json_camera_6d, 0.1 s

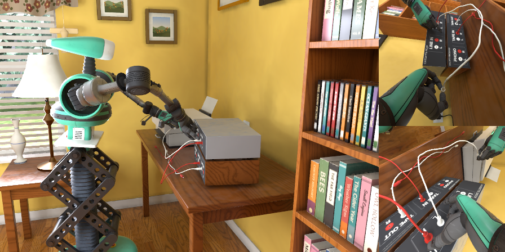R 36 69 1657, 71 70 -4, -12 17 98, 72, tips 16 -13 123, 15 106 124, 7 44 74, -10 40 66, -21 39 60. L -73 13 2007, 66 61 44, -58 5 81, 1, tips 18 -34 106, 19 -57 108, 7 -45 64, -10 -43 57, -21 -42 52. Base. Camera 1380, 0 -98 -22
{"right": {"position": [0.036, 0.069, 1.657], "rotation": [-0.693, 0.691, -0.204, -0.118, 0.170, 0.978], "gripper": 0.072, "thumb": [0.016, -0.013, 0.123], "index": [0.015, 0.106, 0.124], "middle": [0.007, 0.044, 0.074], "ring": [-0.010, 0.040, 0.066], "little": [-0.021, 0.039, 0.060]}, "left": {"position": [-0.073, 0.013, 2.007], "rotation": [-0.472, 0.794, -0.383, -0.582, 0.045, 0.812], "gripper": 0.001, "thumb": [0.018, -0.034, 0.106], "index": [0.019, -0.057, 0.108], "middle": [0.007, -0.045, 0.064], "ring": [-0.010, -0.043, 0.057], "little": [-0.021, -0.042, 0.052]}, "base": [0.000, 0.000, 0.000]}

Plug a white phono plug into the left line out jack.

{"right": {"position": [0.036, 0.069, 1.657], "rotation": [-0.693, 0.692, -0.202, -0.117, 0.169, 0.979], "gripper": 0.072, "thumb": [0.015, -0.013, 0.123], "index": [0.015, 0.106, 0.124], "middle": [0.007, 0.044, 0.074], "ring": [-0.010, 0.040, 0.066], "little": [-0.021, 0.039, 0.060]}, "left": {"position": [-0.078, 0.019, 2.012], "rotation": [-0.468, 0.795, -0.386, -0.579, 0.054, 0.814], "gripper": 0.000, "thumb": [0.018, -0.038, 0.104], "index": [0.019, -0.053, 0.106], "middle": [0.007, -0.045, 0.065], "ring": [-0.010, -0.043, 0.057], "little": [-0.021, -0.042, 0.052]}, "base": [0.000, 0.000, 0.000]}
